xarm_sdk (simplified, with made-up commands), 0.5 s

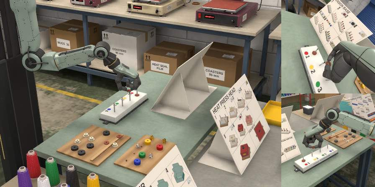R 462 257 96, 0 -1 -100, 77 64 0, 7, tips 22 36 129, 24 72 131, 8 53 80, -14 50 72. Base. Camera 1587 -1248 988, -52 74 -43, 82 57 -2
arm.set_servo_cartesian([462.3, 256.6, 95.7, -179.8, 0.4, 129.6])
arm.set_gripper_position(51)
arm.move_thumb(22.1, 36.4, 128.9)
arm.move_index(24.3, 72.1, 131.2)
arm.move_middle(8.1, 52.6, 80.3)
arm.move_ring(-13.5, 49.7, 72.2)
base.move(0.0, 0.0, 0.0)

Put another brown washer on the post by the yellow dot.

arm.set_servo_cartesian([457.5, 268.8, 90.0, -180.1, 0.0, 129.7])
arm.set_gripper_position(0)
arm.move_thumb(23.2, 40.3, 127.7)
arm.move_index(24.9, 68.5, 129.7)
arm.move_middle(8.0, 52.6, 80.2)
arm.move_ring(-13.5, 49.8, 72.1)
base.move(0.1, 0.0, 0.0)
